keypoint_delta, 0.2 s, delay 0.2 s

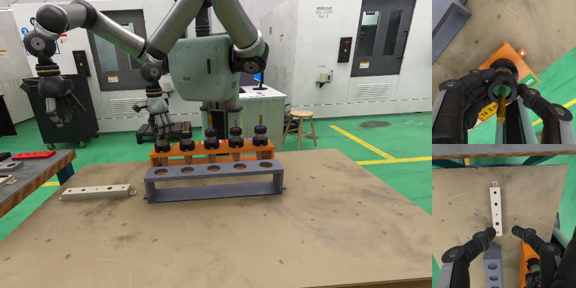R -507 183 730, 1 100 -1, -10 1 100, 23, tips 0 -21 145, 23 103 129, 0 20 147, -23 103 129. L -236 281 869, 0 100 0, -72 0 70, 42, tips 0 28 144, 23 -21 145, 0 -32 147, -23 -23 146. Base. Camera 450, -2 36 93, 100 5 0

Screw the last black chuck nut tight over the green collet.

R500500500500499500500499500t500500500i500500500m500500500r500500500 L503500502549499503445500497t500479493i500507498m500519496r500510497 B500500500
